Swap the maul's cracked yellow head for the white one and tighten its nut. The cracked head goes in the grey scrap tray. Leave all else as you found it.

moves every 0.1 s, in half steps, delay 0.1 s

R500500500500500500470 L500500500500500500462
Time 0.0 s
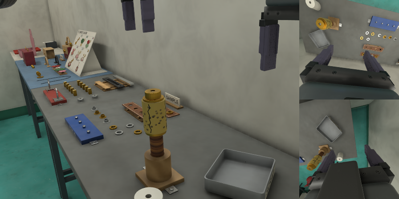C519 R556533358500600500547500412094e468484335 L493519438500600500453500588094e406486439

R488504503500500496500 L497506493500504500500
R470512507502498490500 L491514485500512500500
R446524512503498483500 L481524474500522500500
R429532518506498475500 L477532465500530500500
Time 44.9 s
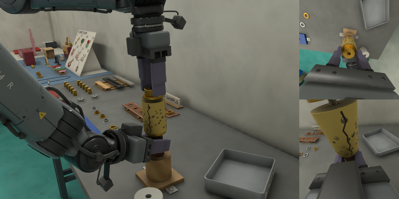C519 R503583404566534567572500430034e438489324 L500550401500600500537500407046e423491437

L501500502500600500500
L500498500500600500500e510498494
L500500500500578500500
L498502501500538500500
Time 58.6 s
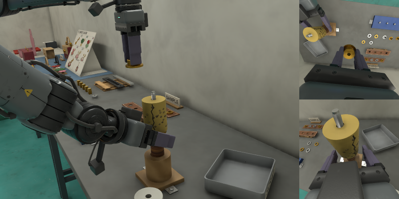C519 R500577402558554561573499431080e431486315 L487539439500600500458500591034e401491455

R491474489473498525500 L485500555500476500500
R493476492473498525500 L489500534500478500500
R496482498473498525500 L496498516503450501500
R498486501473498525500 L499498505503418501500
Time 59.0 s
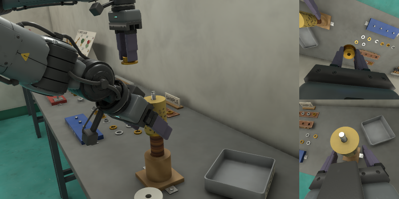C519 R498571399545575549574499433080e427483311 L484539449500600500439501579034e396491454

R502488503473498525500 L501498502500402500500
R502490503473498525500 L500500500500400500500
R504490502472498523500 L502500499500400500500
R505490504472496523500 L501498502500408500500
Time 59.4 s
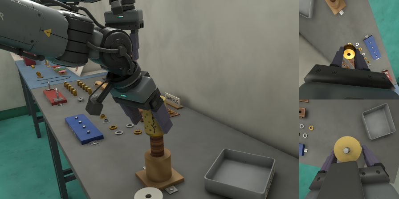C519 R498568400529590532575500434080e429485316 L484539449500600500402500518034e399490460

R503490505471496526500 L500498500500442500500e514498517
R505490504473498525500
R504490502474498522500
R501492502475498521500
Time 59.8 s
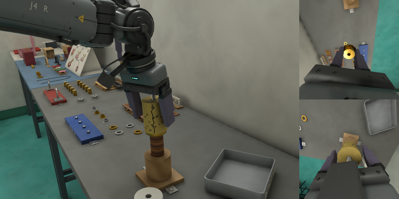C519 R499566401511598513577500436080e439490323 L484539449500600500402500482034e401490464

R501492502479498516500
R501494502486498512500
R502498499
hold
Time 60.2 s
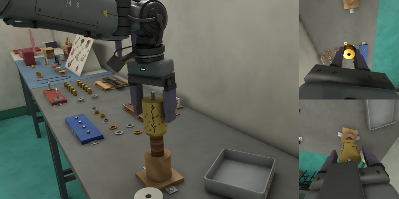C519 R499564401500600500577500437080e450492328 L484539449500600500402500483034e401490464

hold
hold
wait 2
Re507500489
hold
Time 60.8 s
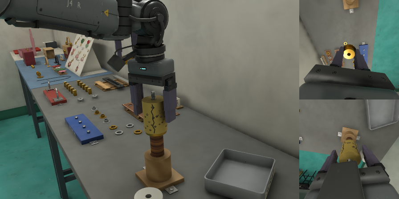C519 R499564402500600500577500437080e451492329 L484539449500600500401500483034e401490464

Re511500487
hold
Re512500489
hold
